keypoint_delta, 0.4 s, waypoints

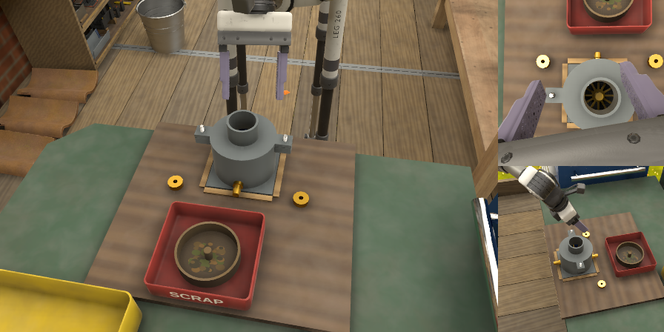R -7 437 521, -4 85 -52, -100 -6 -2, 76. Camera 665, -2 77 64, 100 3 0

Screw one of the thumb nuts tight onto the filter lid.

R551491429477520556547522529
